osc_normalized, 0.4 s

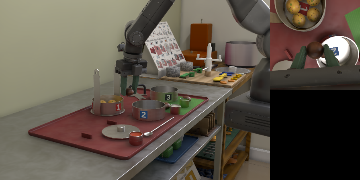R 523 187 105, 17 -3 -99, -22 -97 -1, 38. Base. Camera -274 1073 406, 63 -73 -24, -76 -65 0

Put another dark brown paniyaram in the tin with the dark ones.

[-0.129, -0.331, -0.179, -0.006, 0.002, -0.079, 0.31, 0.000, 0.000, 0.000]
